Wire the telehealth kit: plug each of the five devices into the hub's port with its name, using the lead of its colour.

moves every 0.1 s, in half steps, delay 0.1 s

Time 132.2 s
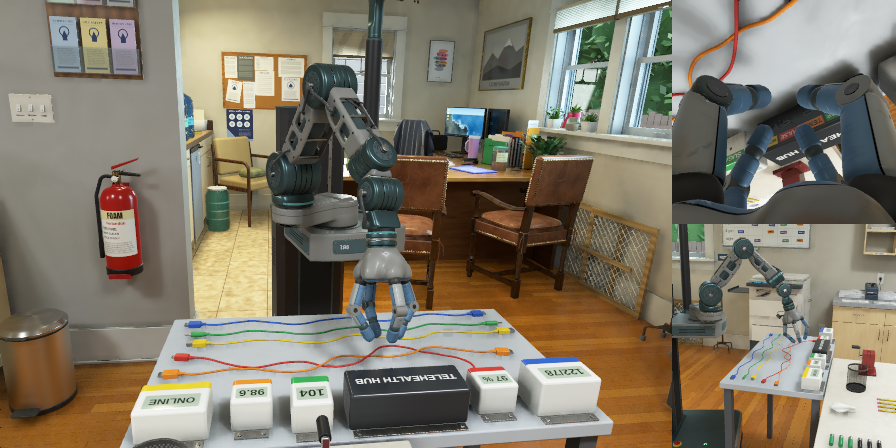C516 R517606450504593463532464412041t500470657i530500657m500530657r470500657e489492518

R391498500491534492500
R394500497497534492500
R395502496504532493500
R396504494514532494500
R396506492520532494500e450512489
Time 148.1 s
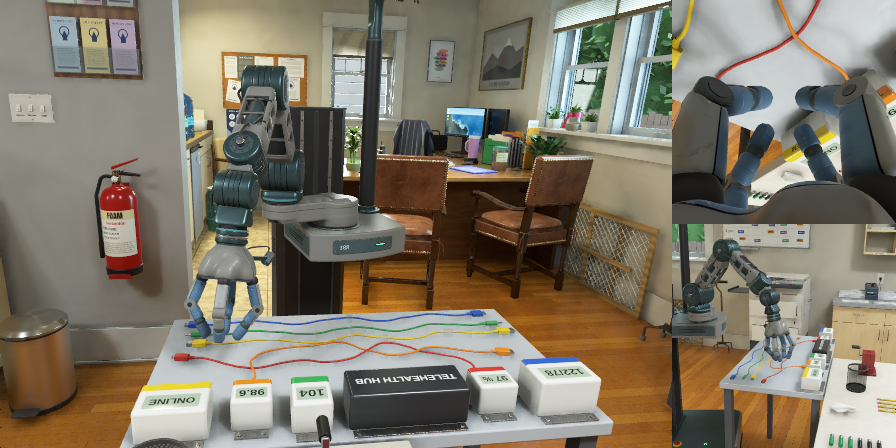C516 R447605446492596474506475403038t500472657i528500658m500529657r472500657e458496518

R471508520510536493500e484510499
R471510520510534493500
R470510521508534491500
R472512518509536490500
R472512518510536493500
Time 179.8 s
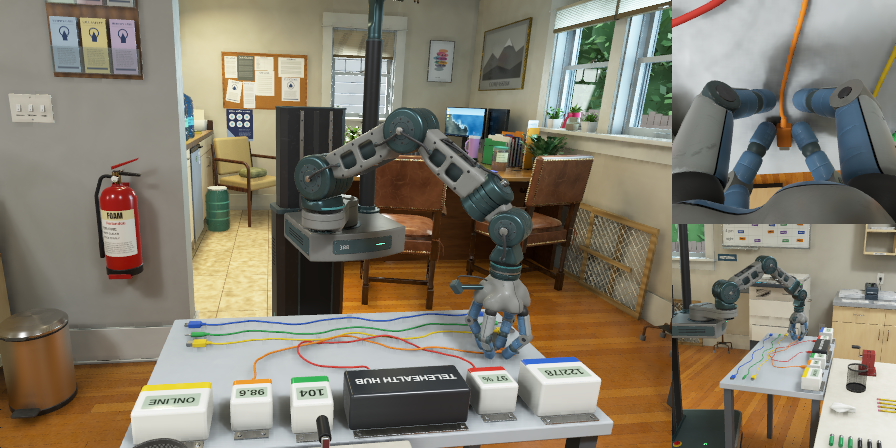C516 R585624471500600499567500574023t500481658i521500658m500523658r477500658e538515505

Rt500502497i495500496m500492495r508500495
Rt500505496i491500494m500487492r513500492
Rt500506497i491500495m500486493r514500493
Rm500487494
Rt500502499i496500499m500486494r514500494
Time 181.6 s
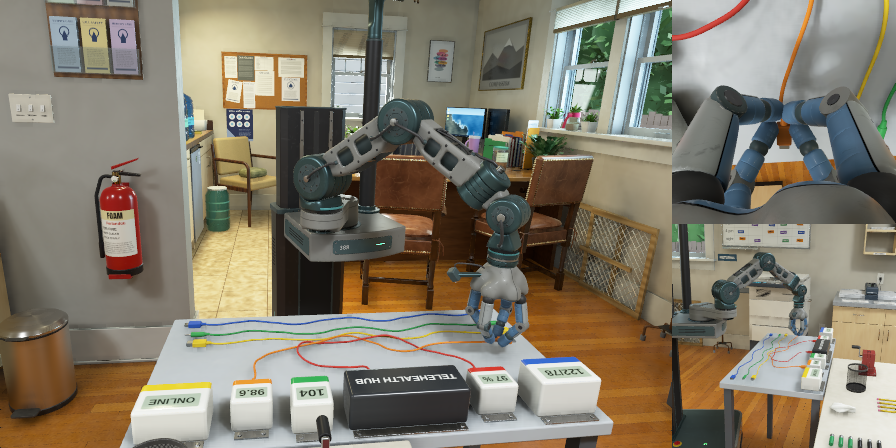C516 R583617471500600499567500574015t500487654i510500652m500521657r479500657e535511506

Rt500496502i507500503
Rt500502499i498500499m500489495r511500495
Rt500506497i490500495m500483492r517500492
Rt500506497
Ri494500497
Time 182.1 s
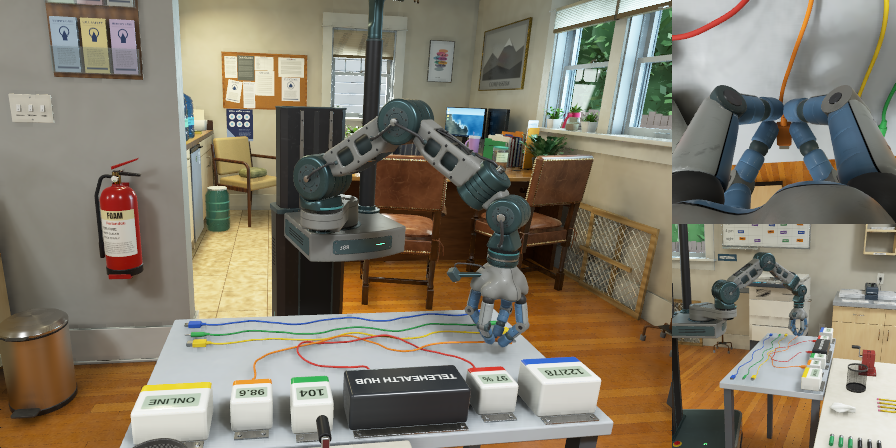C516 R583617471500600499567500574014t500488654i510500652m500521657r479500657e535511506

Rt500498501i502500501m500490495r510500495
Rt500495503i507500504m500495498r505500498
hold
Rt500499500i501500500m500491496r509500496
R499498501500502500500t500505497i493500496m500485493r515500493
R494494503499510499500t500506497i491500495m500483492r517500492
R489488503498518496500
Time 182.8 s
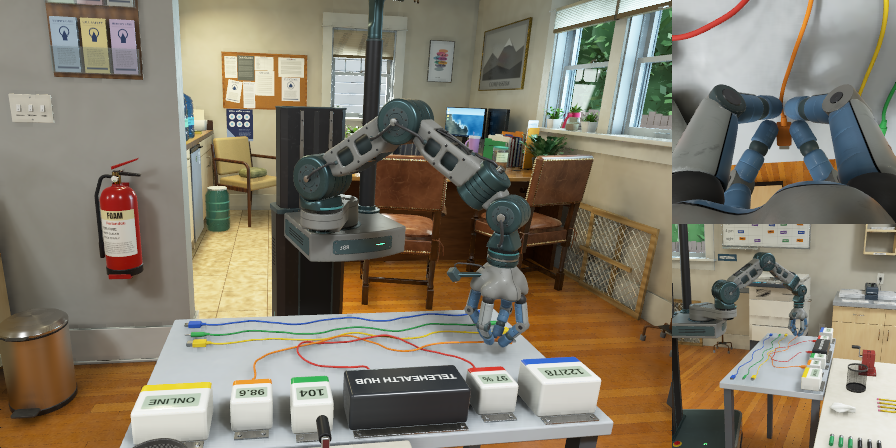C516 R583617471500600499568500573015t500487654i511500653m500521657r478500657e534510507

R485482505498526493500t500502499i497500499m500485493r515500493
R482478508497532492500t500495502i507500503m500494498r506500498
R479476508497536492500m500495498r505500498e463478517
R479474508497536492500m500494498r506500498
R479474508497536492500t500503499i497500499m500488495r512500495
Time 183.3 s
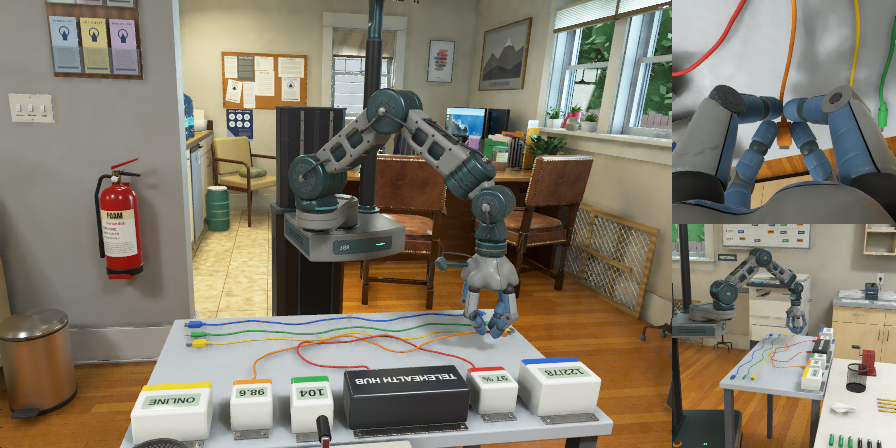C516 R578612473506600496586497552019t500484655i515500654m500522658r478500658e526504511

R479476508497536492500t500507497i490500496m500483492r517500492
R479478508497536492500i491500496
R478476507497538492500
R479476508497536492500t500498501i502500500m500490495r510500495
R478478507497536492500t500495503i507500503m500495498r505500498
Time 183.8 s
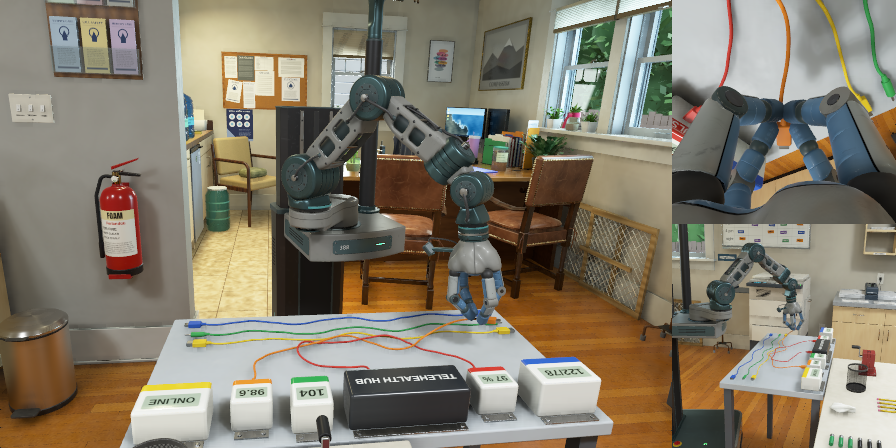C516 R573606474511599490597491523014t500488654i510500653m500521658r479500658e519499515

R473480505497536492500
R473482505498536493500t500499500i501500500m500491496r509500496
R473482505497536494500t500505497i493500496m500485493r515500493
R473484505495536493500t500506497i491500495m500483492r517500492
R472486504497536492500i493500497
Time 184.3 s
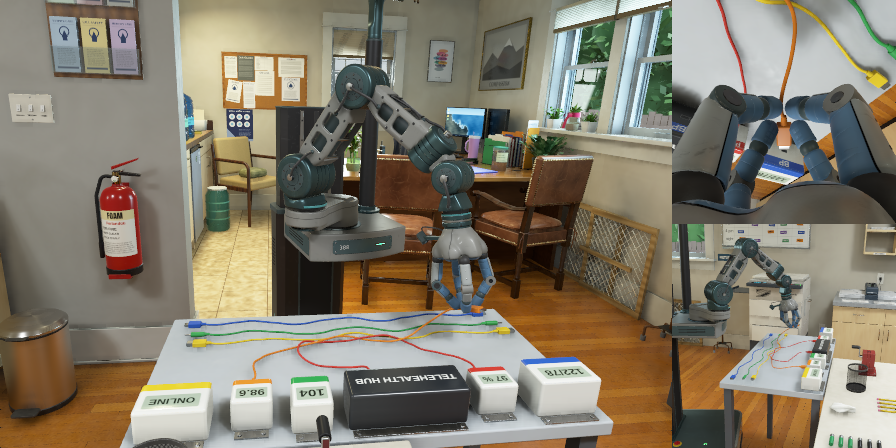C516 R566600476514597481598483486015t500487654i512500653m500522658r478500657e510492522

R460488502495536490500t500501499i497500499m500485493r515500493
R433488499491534492500t500495503i506500504m500494498r505500498
R406490495486532492500i507500503m500495498
R395502490483530492500t500496502i505500503m500494498
R396514483487528493500t500502498i497500498m500488494r512500494e449496523
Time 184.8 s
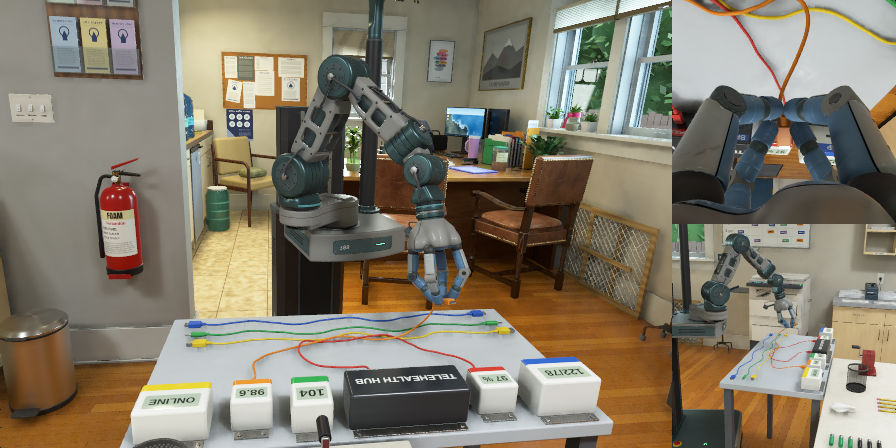C516 R551597475515594470588474460018t500485656i514500655m500522658r478500658e500488528

R405526470496524496500t500507496i490500495m500483492r517500492e463510502
R419538455507518501500t500506497i491500495
R444550440521510506500
R469556433530504509500t500498501i502500501m500489495r510500496
R483552438529500510500t500495502i507500503m500495498r505500498
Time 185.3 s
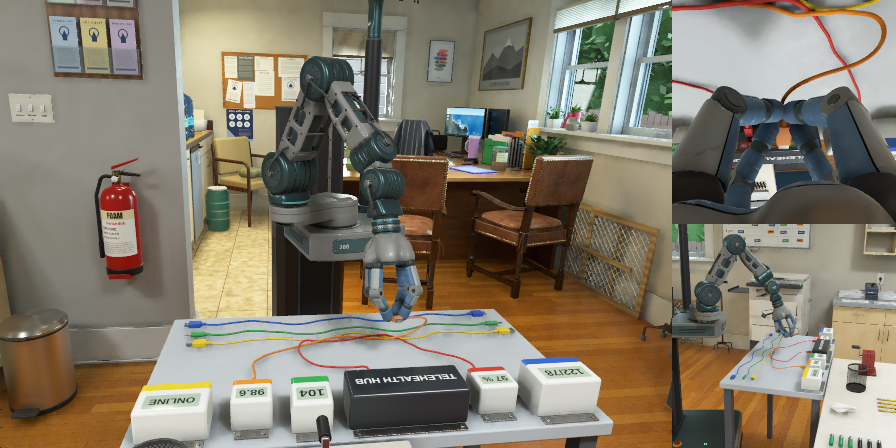C516 R528605465509595469578474444014t500488654i510500652m500522658r479500657e492491524

R489542447524500509500t500495502r505500498
R495532452521500506500t500499500i501500500m500491496r509500496
R500524456517500505500t500505498i493500497m500485493r514500493
R502520459516500504500t500506497i491500496m500483492r516500492
R504514466513502504500
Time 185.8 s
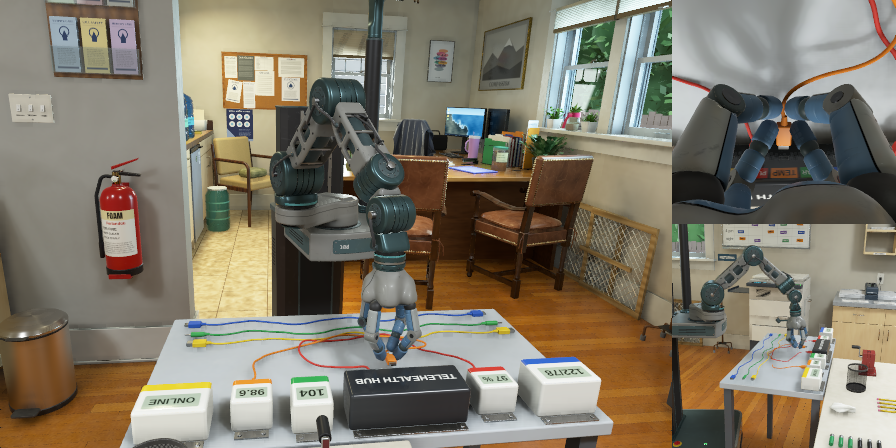C516 R526617450502600493579494439016t500487654i512500653m500522658r479500657e499505501

R502508480t500502499i497500498m500484493r515500493
Rt500495503i506500503m500494498r505500498
Ri507500503m500495498
Rm500494497
Rt500503498i497500498m500487494r512500495
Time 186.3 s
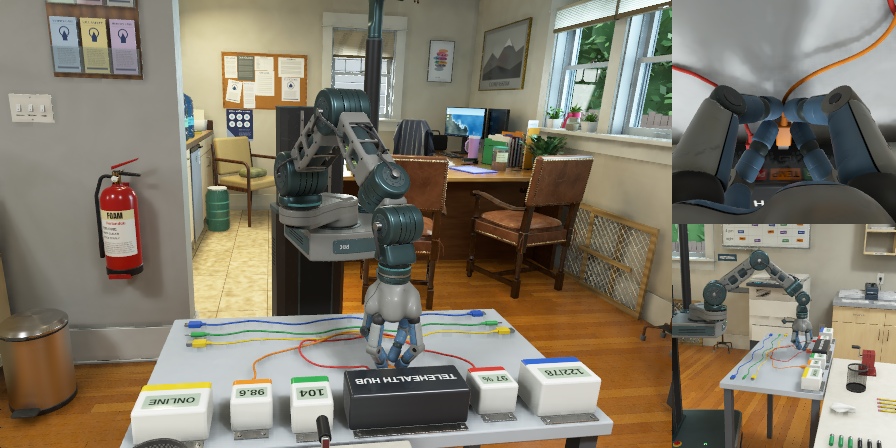C516 R526618447500600497579498439020t500484656i515500655m500523658r478500657e500507498

Rt500507496i491500495m500482491r516500492
Rt500506497m500483492
hold
Rt500497502i502500502m500490496r509500497
Rt500495503i507500504m500494498r504500499
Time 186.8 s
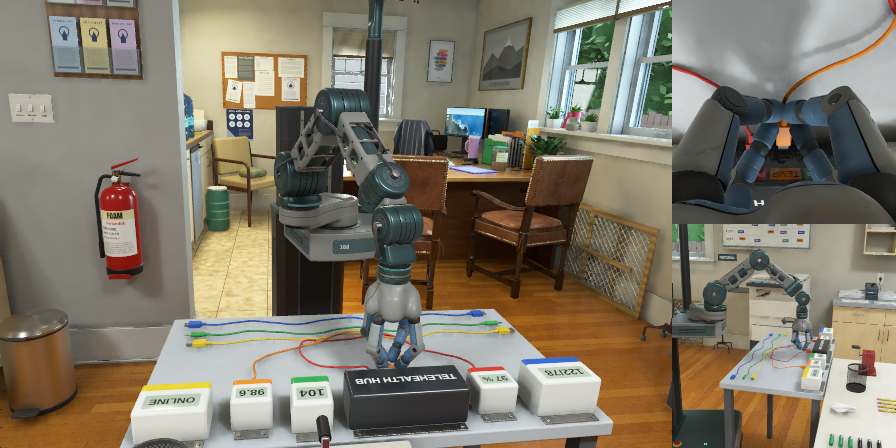C516 R526618447500600497579498439014t500489654i510500652m500522657r479500657e500507498

Rt500495502i506500503m500494498
Rt500500499i501500500m500490496r509500496
Rt500505497i492500496m500484493r515500493
Rt500506497i491500495m500483492r517500492
Rr516500492
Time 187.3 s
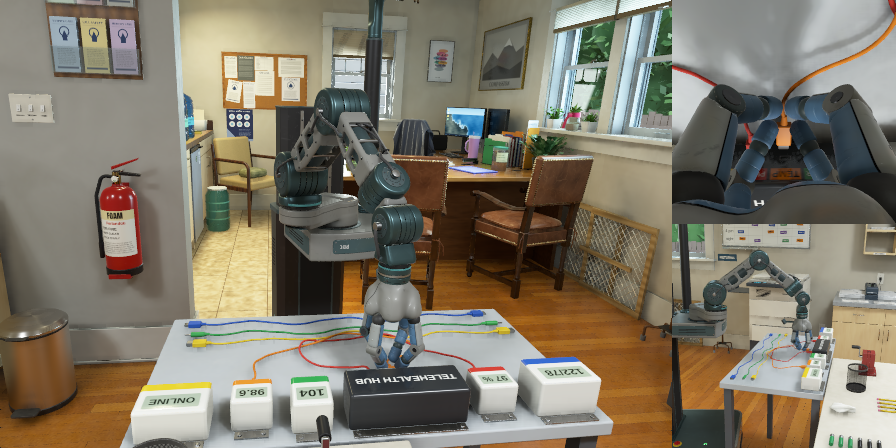C516 R526618447500600497579498439017t500486654i513500654m500522658r479500657e500507498

Rt500501500i498500499m500485493r514500494
R501500499501498501500t500495503i507500503m500495498r504500498
R502498489501496501500
R503498481500494500500r505500498
R502500483t500502499i497500499m500488495r511500495
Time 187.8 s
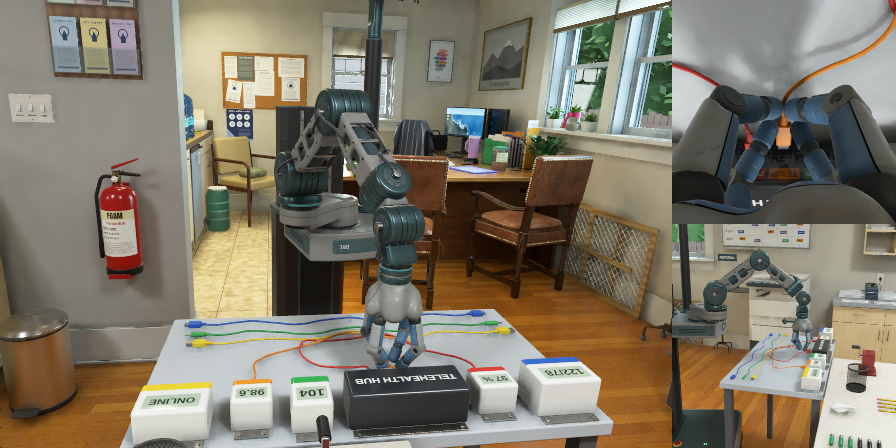C516 R526618445500600498580499440019t500484656i516500655m500523658r478500658e501508497

R502500489500498500500t500507496i490500495m500483491r517500492
R502500491m500483492
R501500493t500503498i494500497
R501498493t500499501i501500501m500488495r511500495
R501498493497500500500t500495503i507500504m500495498r505500498
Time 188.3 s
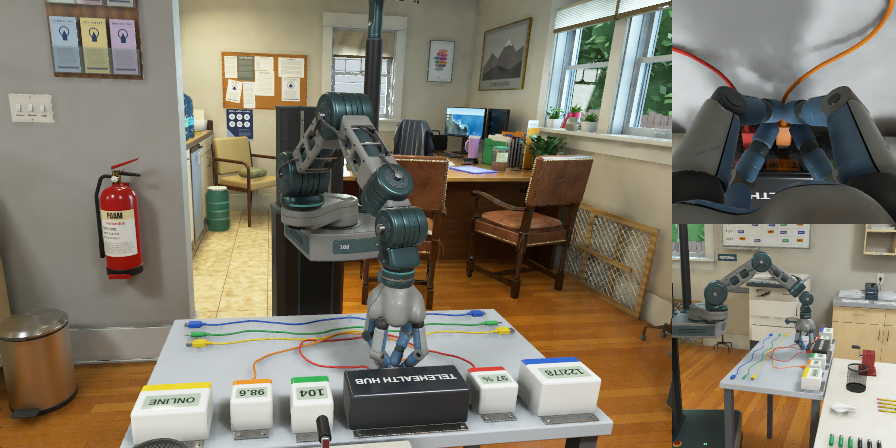C516 R527618443500600498581499441014t500488653i510500652m500522658r479500657e502509495

R502500491491500498500
R501500490486500498500t500498501i502500501m500491497r508500497
R501500487483500498500t500504497i494500496m500485493r513500494
R501500484484500496500t500506497i491500495m500483492r515500493
R502500483486500498500
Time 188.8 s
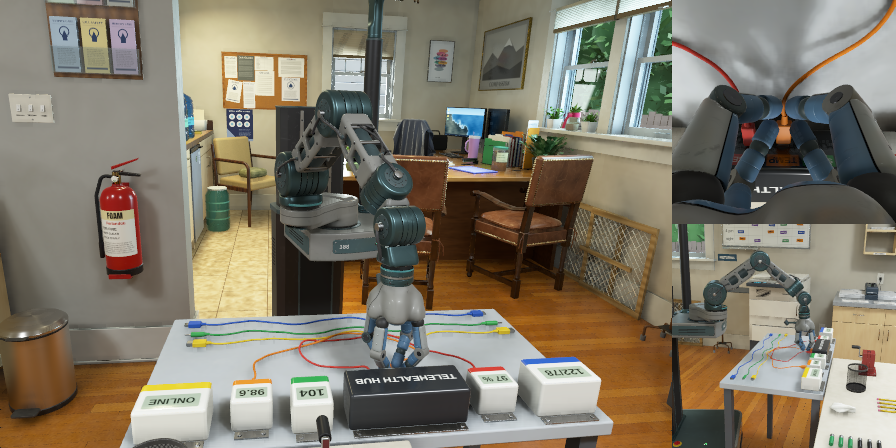C516 R527618441501599489581493442016t500487654i512500653m500522658r480500657e501507498

R502500480489500498500t500503499m500483492r515500493
R502500477489502498500i496500498r515500493
R502500480489502498500
R502498489
R501498496
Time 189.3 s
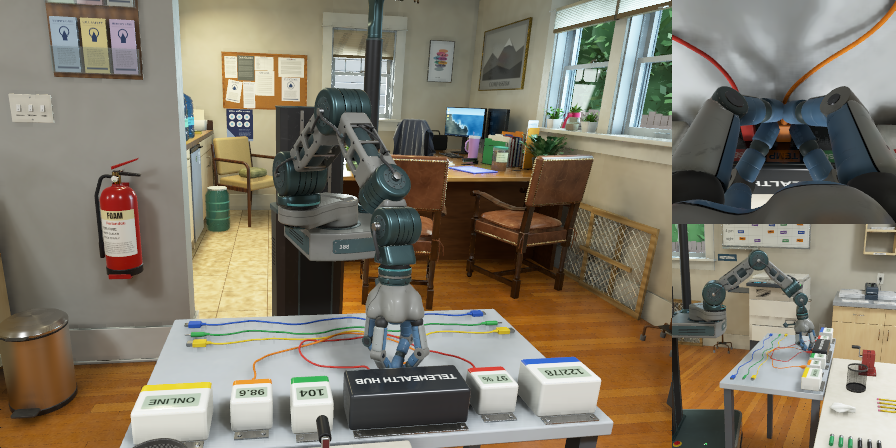C516 R527619440503598481581487443014t500488654i510500652m500521658r480500657e501507499

R500498500
R500498503
hold
hold
hold
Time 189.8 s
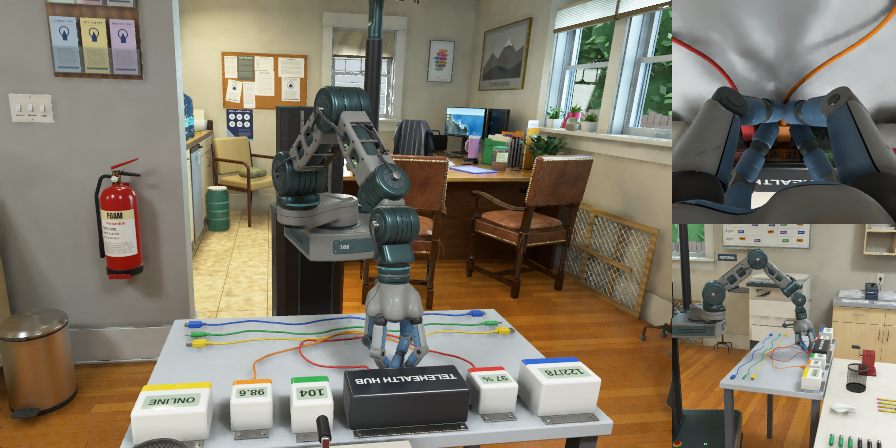C516 R527619440503598480581486443014t500488654i510500652m500522658r479500657e500506500

hold
Rr516500492
R500498503
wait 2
R501498501r516500493
Rt500497501i502500501m500489495r510500495
Rt500490503i511500504m500498498r500500499
R500498503t500486504i516500505m500505500r494500500
R500498503t500487503i514500504r494500500
R500498503t500493501m500504500r495500500
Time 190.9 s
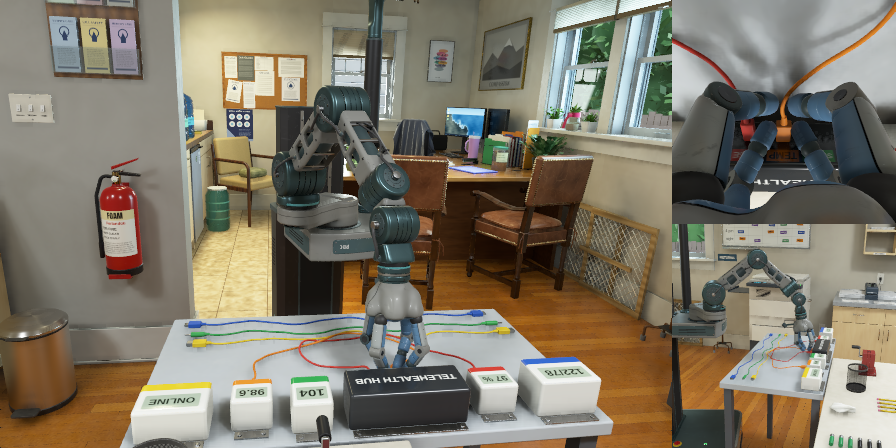C516 R527618441503598480581486443031t500475658i523500657m500525658r474500658e500505501

R499500504t500498500r498500500
R499498504m500501500
R499490504r501500500
R499484504t500497500i503500500m500503500r498500500
R498474509499506499500
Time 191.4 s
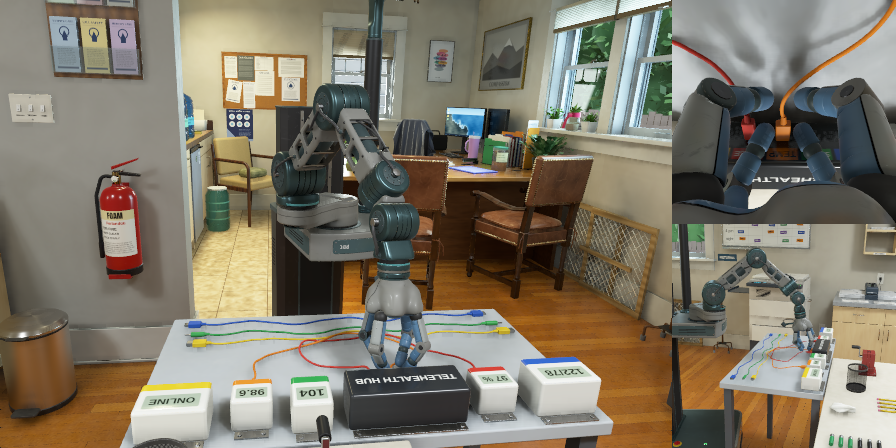C516 R527617442503598480581486443035t500473658i527500657m500527658r473500658e500505502

R491468516497514497500i503500500
R473462521494522495500
R452464526490530493500
R435474527488532492500e451472550
R426486524490534491500e448480545
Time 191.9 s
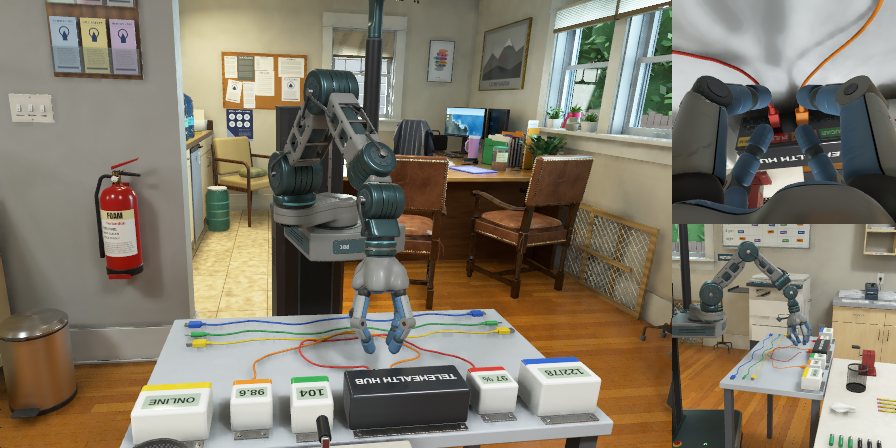C516 R518608447503596472566477428041t500470658i530500658m500530658r470500658e491496512

R422492523490534491500
R423492522488534492500
R423492522490534493500
R422494523491532492500
R422496523490532491500
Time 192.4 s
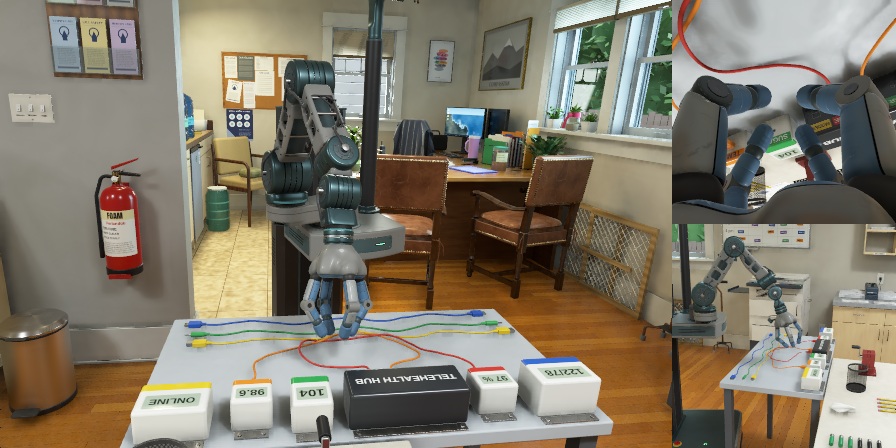C516 R496606453500592462538464414041t500470658i530500658m500530658r470500658e479491522

R423496524488534492500
R425498523493534493500
R426502522500532492500
R427504520508532491500
R433504520515532492500
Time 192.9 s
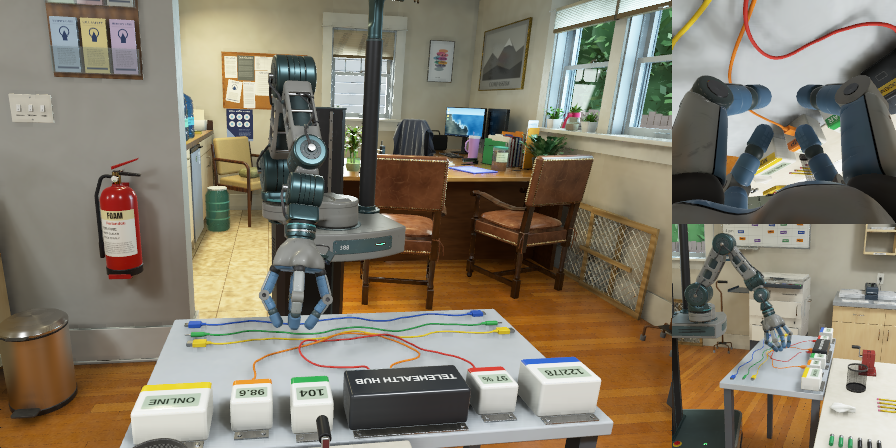C516 R478605458496591458510459409041t500470658i530500658m500530658r470500658e472489528

R434504518518532492500
R433506520517530491500
R430508520517530491500
R432510521518532492500
R433510520518532492500
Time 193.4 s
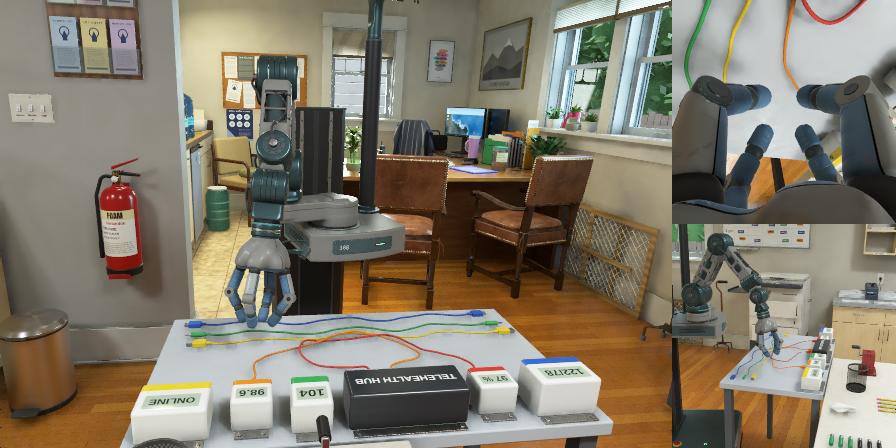C516 R459607464493597475479474406041t500470658i530500658m500530658r470500658e464489528

R433510520517530491500e461516492
R433510520515530492500
R437512521515530492500
R444514517515526492500
R452518513514524494500
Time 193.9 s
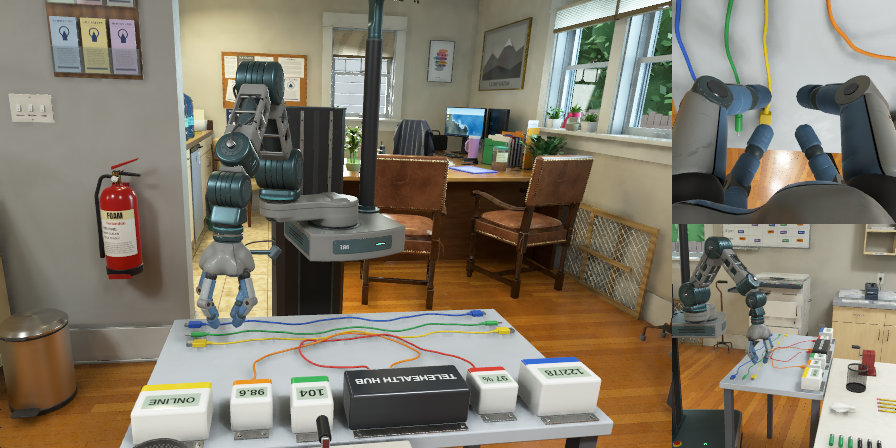C516 R440611470497600493450492414041t500470658i530500658m500530658r470500658e452494524

R468528508513522495500
R485534505510518495500
R496522502506510497500
R499506501
R500500500
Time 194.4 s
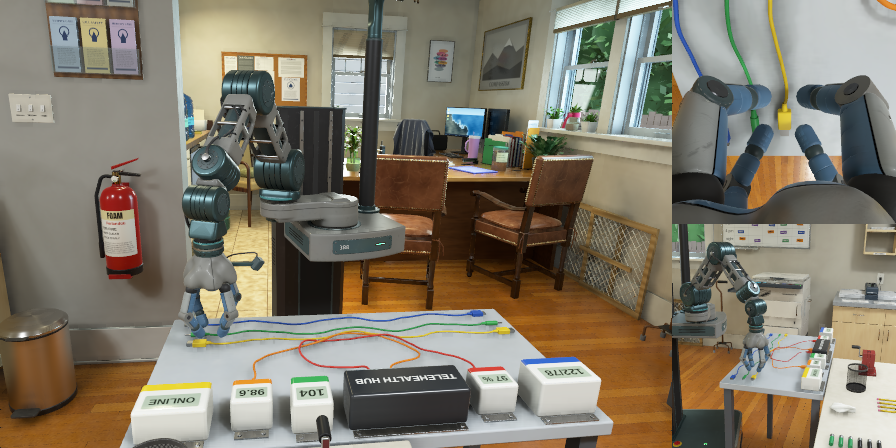C516 R436616472500600501439501421041t500470658i530500658m500530658r470500658e449498519

hold
hold
hold
R503512500
R503522500499498501500
R503524500
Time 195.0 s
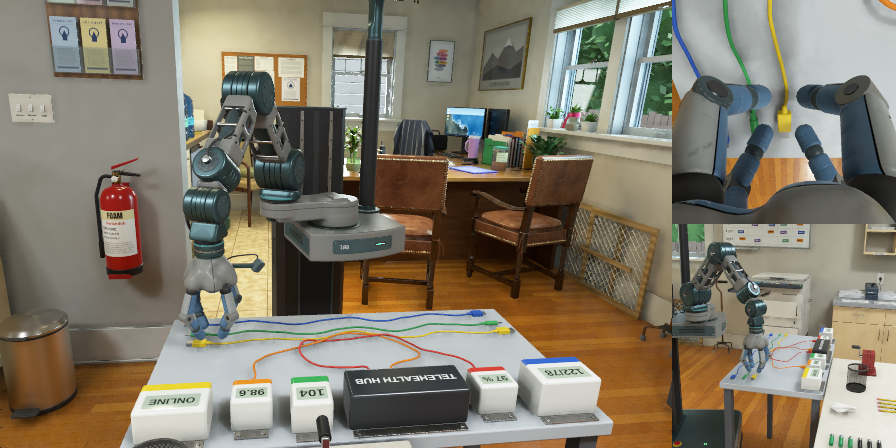C516 R436619472500600500439500420041t500470658i530500658m500530658r470500658e449499518

R503522500
R500520500
R500518500
R500512500
R500506500t500507500i494500500m500493500r507500500
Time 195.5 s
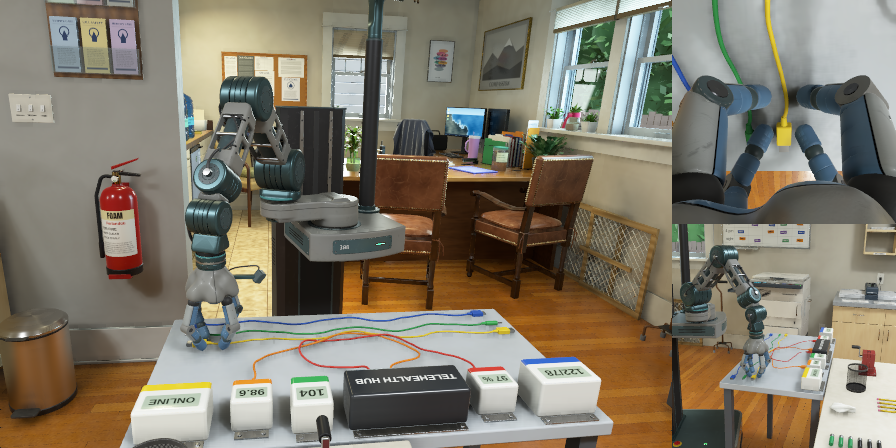C516 R436624472499600500440500420041t500470658i530500658m500530658r470500658e448502515

R500504500t500513500i488500500m500487500r513500500
Rt500512500i488500500m500487500
Rt500502498i496500498m500495498r504500498
Rt500502497i494500496m500491495r508500495
Rt500504496i490500494m500486492r514500492
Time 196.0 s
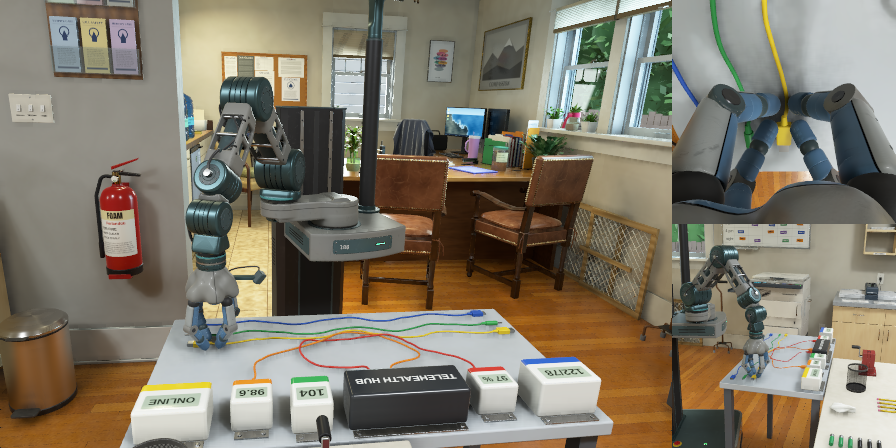C516 R436624472499600500440499420023t500481657i519500657m500523658r478500658e448502515

Rt500505497i491500495
Rm500487493
hold
R501496501
R501488501t500502500i499500500m500486494r514500494
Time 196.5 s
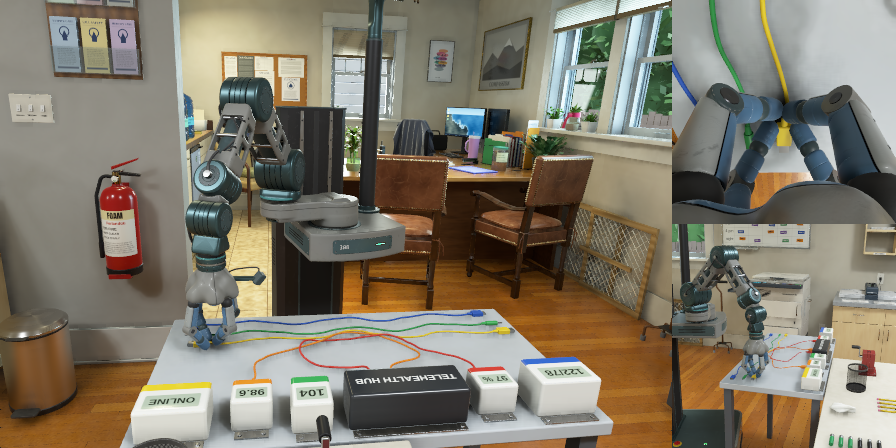C516 R436624472499600500440499420017t500485653i510500651m500522657r479500657e448502515

R503480500
R506474500m500485493r515500493
R509474502t500502500i498500499
R511478502
R507488501i497500499m500484493r516500493
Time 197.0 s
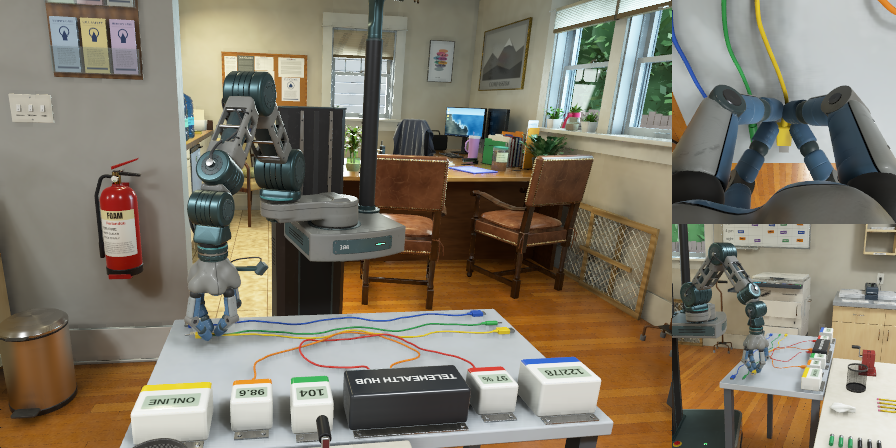C516 R438618472499600500440499420016t500487654i510500652m500522657r479500657e449499518

R503496500t500502499
hold
Ri497500499
Rm500483493
hold
Rt500502499r517500492
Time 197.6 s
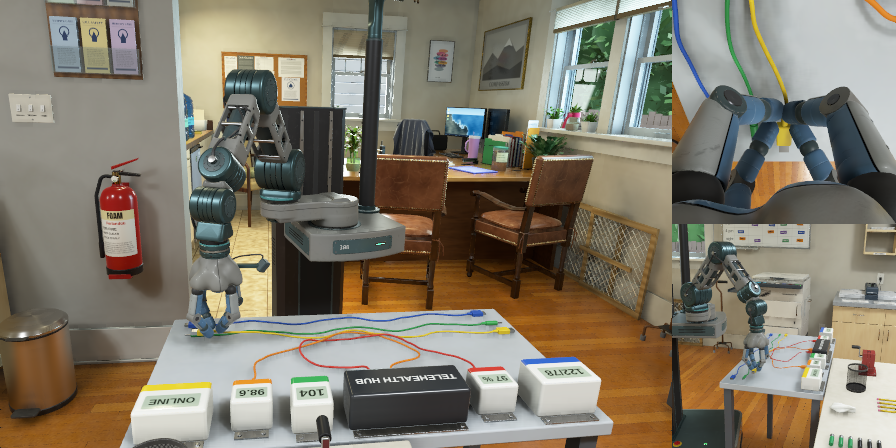C516 R438617472499600500440500420015t500487654i509500652m500521657r479500657e450498518

hold
R499500499
hold
Rt500500501i501500500m500487494r513500494
Rt500495503i508500504m500494498r506500498
hold
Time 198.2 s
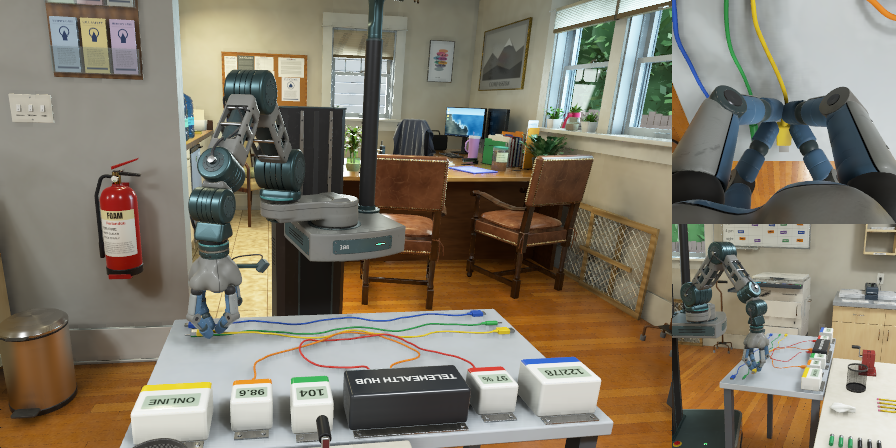C516 R438617472499600500440500420015t500487654i510500652m500521658r479500657e450498518

Rt500499500i503500501m500491496r509500496
Rt500505497i494500497m500485493r515500493
Rt500506496i490500495m500482491r518500491
Ri492500496r517500492
Rt500502499m500483492r517500492
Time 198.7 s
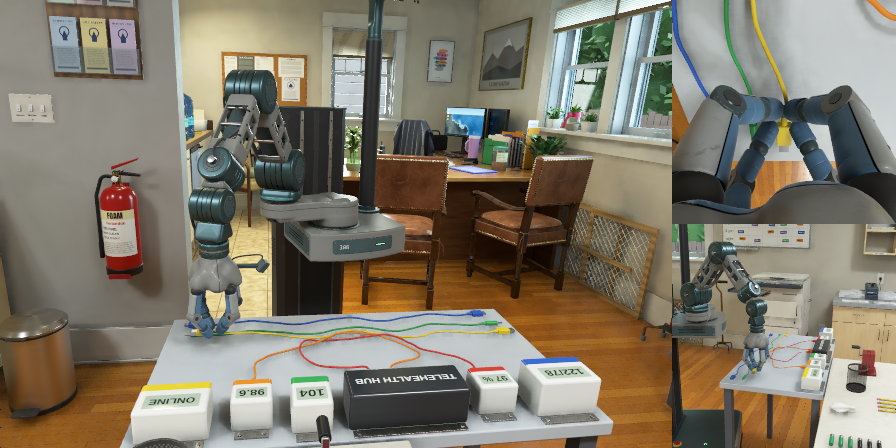C516 R438617472499600500440500420015t500487654i511500653m500522658r479500658e450498518

Rt500496503i505500503m500493497r508500497
Rt500495503i507500503m500494498r506500498
Ri506500503
Rt500502499i498500499m500488495r512500495
Rt500506496i491500495m500482491r518500491
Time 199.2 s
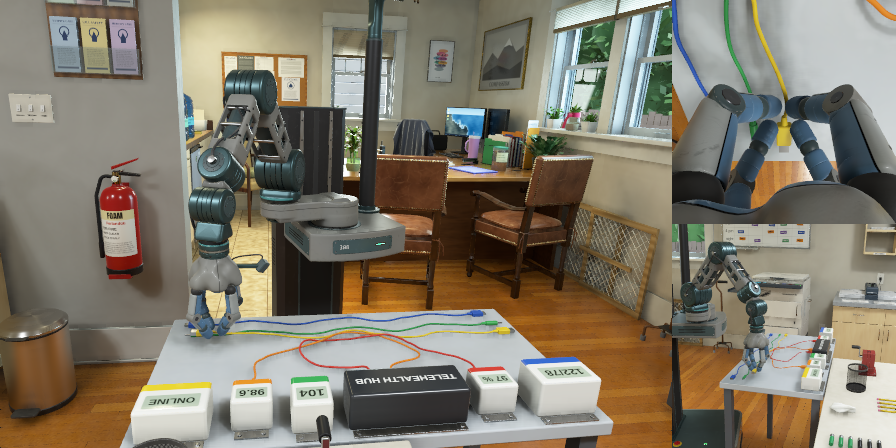C516 R438617472499600500440500420020t500484656i515500655m500522658r478500658e450498518

Rt500506497
Rr517500492
R501498499499494501500t500498501i502500501m500489495r511500495
R500496497499488501500t500495503i507500504m500494498r506500498
R498494496497480503500
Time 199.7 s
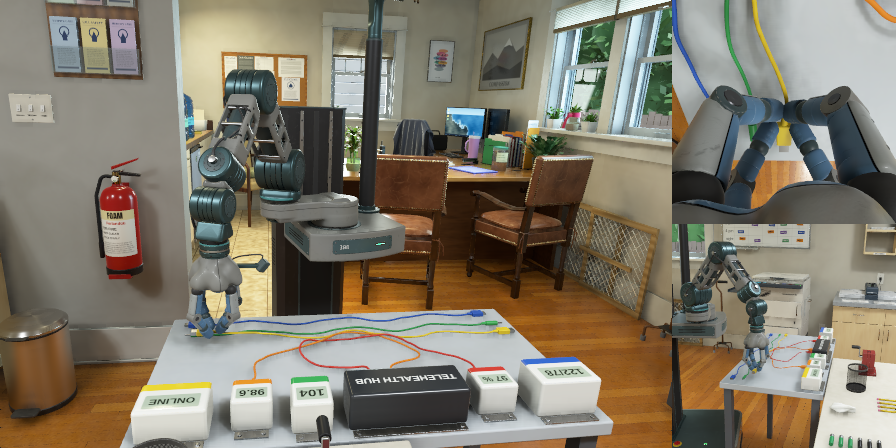C516 R438617472499600499442499418016t500487654i511500653m500522658r479500658e450498518

R498492493497472506500t500499501i501500501m500490496r510500496
R498490493496466507500t500505497i493500496m500484492r516500492
R498490493495464509500t500506496i490500494m500482491r518500491e506498514
R497490494496464507500t500504498i493500496
R498490493496464507500i497500498m500484492r516500492
